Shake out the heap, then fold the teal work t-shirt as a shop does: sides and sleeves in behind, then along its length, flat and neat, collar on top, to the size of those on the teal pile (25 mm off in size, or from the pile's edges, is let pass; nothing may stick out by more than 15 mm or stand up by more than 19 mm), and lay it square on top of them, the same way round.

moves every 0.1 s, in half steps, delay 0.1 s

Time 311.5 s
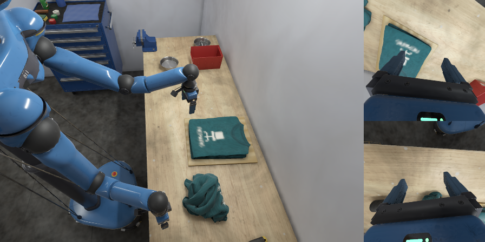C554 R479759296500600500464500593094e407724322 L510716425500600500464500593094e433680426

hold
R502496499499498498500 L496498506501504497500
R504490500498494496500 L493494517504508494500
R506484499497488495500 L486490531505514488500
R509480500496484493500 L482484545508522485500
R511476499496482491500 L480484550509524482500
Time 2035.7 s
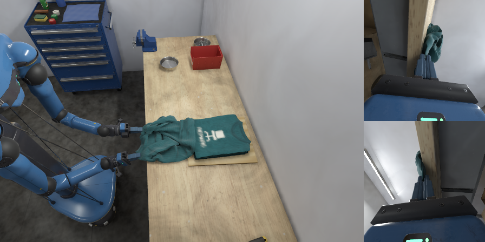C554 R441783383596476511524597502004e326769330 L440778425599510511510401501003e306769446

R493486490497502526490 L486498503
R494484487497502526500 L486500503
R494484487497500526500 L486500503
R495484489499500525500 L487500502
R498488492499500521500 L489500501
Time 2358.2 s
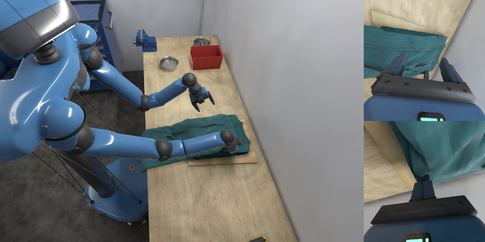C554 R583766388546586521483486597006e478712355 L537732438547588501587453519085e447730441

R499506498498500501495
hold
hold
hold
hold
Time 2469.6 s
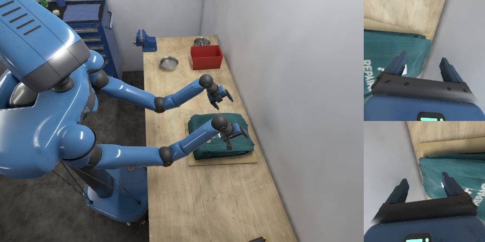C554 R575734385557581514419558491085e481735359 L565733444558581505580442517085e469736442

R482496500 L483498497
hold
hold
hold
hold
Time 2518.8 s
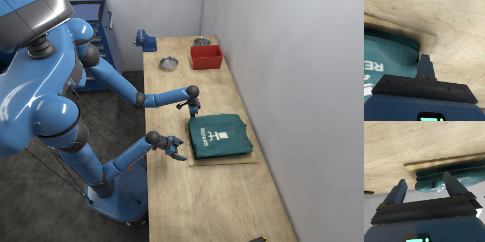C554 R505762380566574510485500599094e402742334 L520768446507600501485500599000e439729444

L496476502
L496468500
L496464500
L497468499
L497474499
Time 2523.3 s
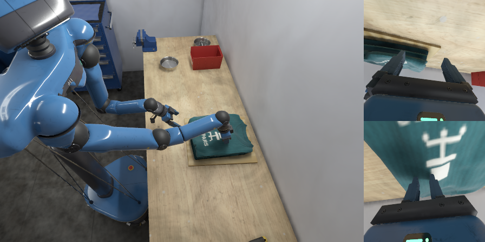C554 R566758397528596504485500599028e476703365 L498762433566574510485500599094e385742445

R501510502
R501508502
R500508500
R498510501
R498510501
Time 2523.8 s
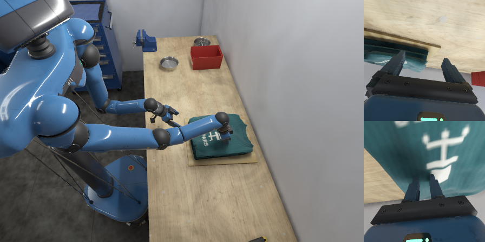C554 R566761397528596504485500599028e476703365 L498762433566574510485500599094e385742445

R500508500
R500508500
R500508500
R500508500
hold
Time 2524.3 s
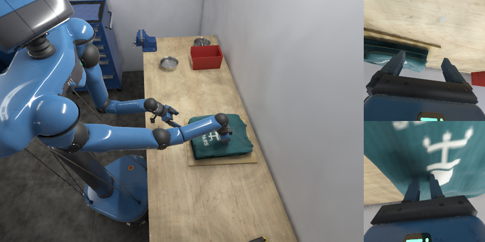C554 R566764397528596504485500599028e476703365 L498762433566574510485500599094e385742445

hold
hold
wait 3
R500484500
R500468500
R500460500
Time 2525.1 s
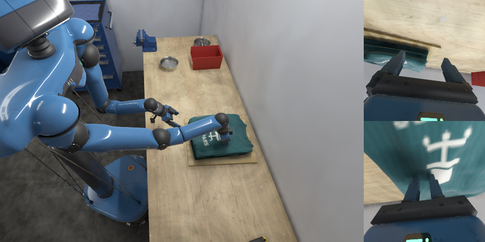C554 R566761397528596504485500599028e476703365 L498762433566574510485500599094e385742445

R501462502
R501476502
R498492501499500503500
hold
R500500500500500500500
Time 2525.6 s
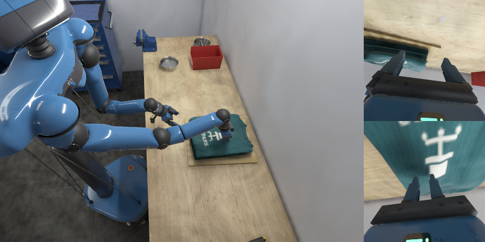C554 R566755397527596504485500599028e476702365 L498762433566574510485500599094e385742445

hold
R499500498500500500503
R490500494
R479502488500500500505
R467502483501500502500
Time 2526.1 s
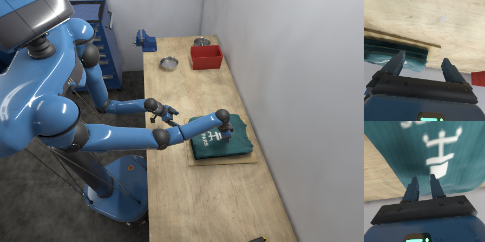C554 R565756396527596504485500599033e476703365 L498762433566574510485500599094e385742445

R458502478499500503503
R455504475499500503500
R455504475
R464502480499502503500
R475502485
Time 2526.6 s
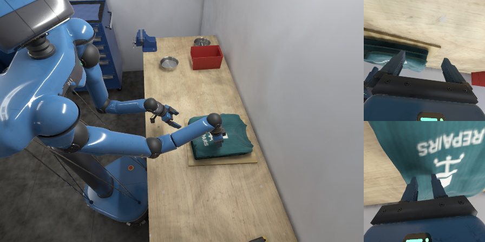C554 R553756390525597504485500599036e467715360 L498762433566574510485500599094e385742445

R488502493
hold
hold
hold
R500498500
hold
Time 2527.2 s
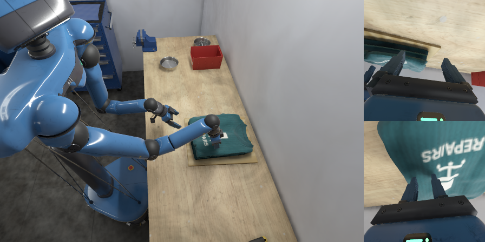C554 R551757389525597503486500599036e464718359 L498762433566574510485500599094e385742445

R500502500
R501508502
R501510502
R501510502501498502500
R498510501
R498508501500500500500
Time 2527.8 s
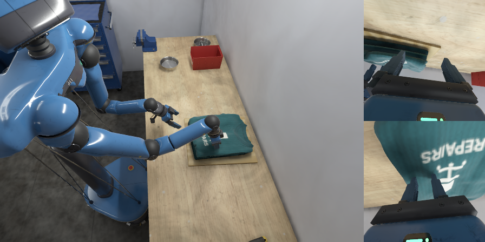C554 R551759390524597504485500599036e464718359 L498762433566574510485500599094e385742445

R498510501
R500510500
R500508500
R501508502
R499510503
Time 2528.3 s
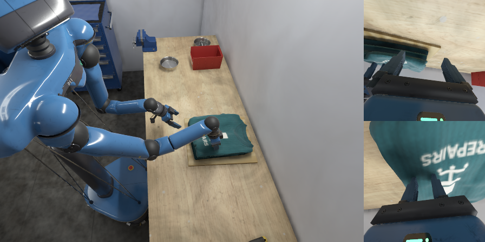C554 R551761390524597504485500599036e464718359 L498762433566574510485500599094e385742445

R498510501
R500510500
R500508500
R500504500
hold
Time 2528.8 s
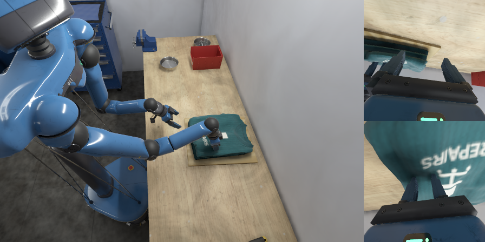C554 R551764390524597504485500599036e464718359 L498762433566574510485500599094e385742445

hold
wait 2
R500482500
R498464501
R500456500
R500460500
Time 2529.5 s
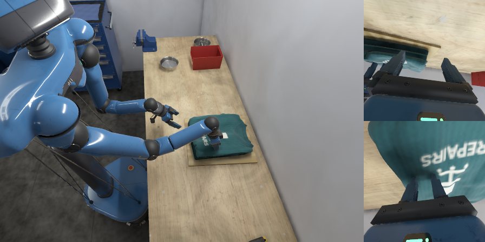C554 R551760390524597504485500599036e464718359 L498762433566574510485500599094e385742445

R500476500
hold
hold
R486500494500500504503
R470502488499500507504
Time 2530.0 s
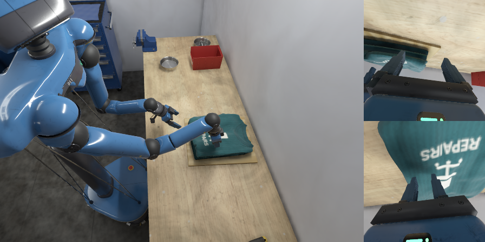C554 R551755390524597504485500599036e465717360 L498762433566574510485500599094e385742445

R454504483498500510500
R441502480498500514506
R436504478499500516500
R438504477498500514500
R448504481497500512500
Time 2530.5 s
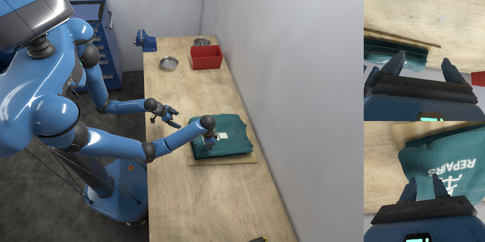C554 R538756385514599503485499599042e459723357 L498762433566574510485500599094e385742445

R464502486498500510500
R481502494
hold
hold
hold
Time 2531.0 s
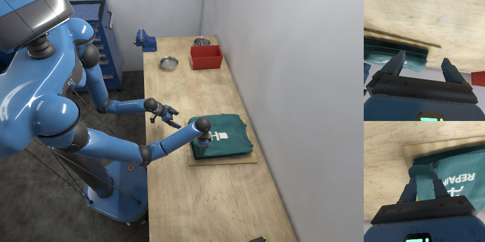C554 R530757382507600501485500599042e455726355 L498762433566574510485500599094e385742445

R500502500
R498506501
R498510501
R499510503
R501510502
R501510502
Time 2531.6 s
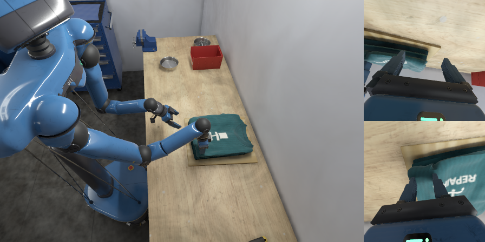C554 R530758383507600501485500599042e455726355 L498762433566574510485500599094e385742445

R498512501499500503500
R498512501
R501510502
R501510502
R498510501
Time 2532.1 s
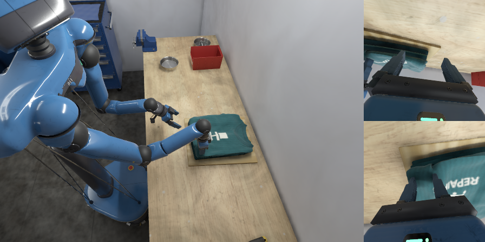C554 R530762383506600501485500599042e455726355 L498762433566574510485500599094e385742445

R498510501
R498512501
R498512501
R501512502
R501508502
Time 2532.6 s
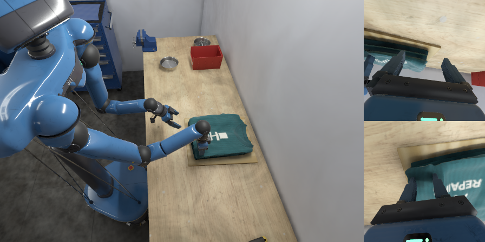C554 R530764383506600501485500599042e454726355 L498762433566574510485500599094e385742445

hold
hold
hold
L500500500
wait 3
R500482500500498500500
R500462500
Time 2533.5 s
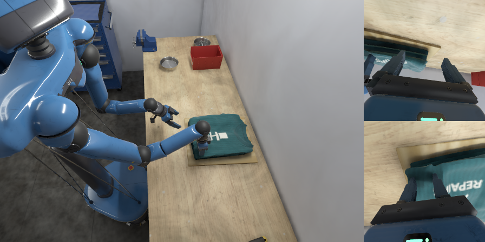C554 R530765383506600501485500599042e454727355 L498762433566574510485500599094e385742445

R500452500499500498500
R500456500
R500472500
hold
hold
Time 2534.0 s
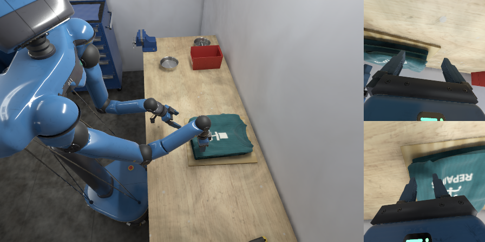C554 R530755384507600501484500599042e456725356 L498762433566574510485500599094e385742445

hold
hold
R488494499501500493507
R476490496505500487519
R464490495506500479500
R457492494503500474528
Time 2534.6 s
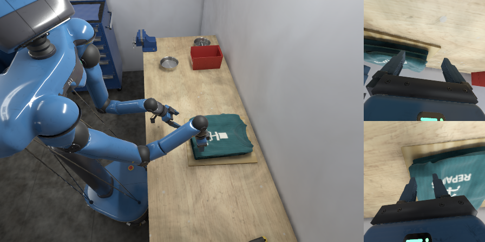C554 R527754383512599502484500599042e452728355 L498762433566574510485500599094e385742445

R455496495504500471500
R462498494504500471509
R466504494505500473500
R469512495505500473507
R471516496504502471500
